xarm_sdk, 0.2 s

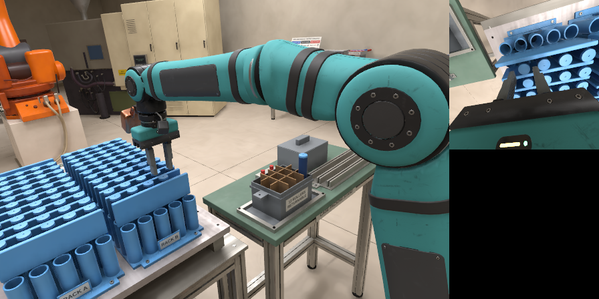R 707 -211 196, 0 1 -100, 39 92 1, 36. Camera 211 358 536, 43 -82 -38, -90 -44 -8
arm.set_servo_cartesian([707.3, -211.1, 196.5, 179.6, -0.1, 156.8])
arm.set_gripper_position(275)

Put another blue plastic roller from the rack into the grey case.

arm.set_servo_cartesian([708.2, -211.8, 179.2, 179.6, -0.1, 156.7])
